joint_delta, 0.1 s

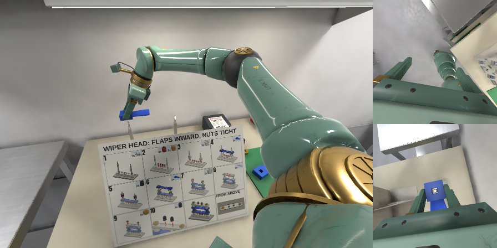R joints 109 48 -110 67 -77 74 -65, 614 -315 248, 28 42 -86, 82 -57 0, 43. L joints 145 52 -118 98 163 -123 84, 425 304 401, 0 0 -100, 0 -100 0, 110. Torso joints 394. Base. Head -49 35. Camera 106 -66 567, 54 -61 -58, -75 -66 0

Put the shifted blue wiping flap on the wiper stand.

R492504501508500489505490 B500500500 E501500
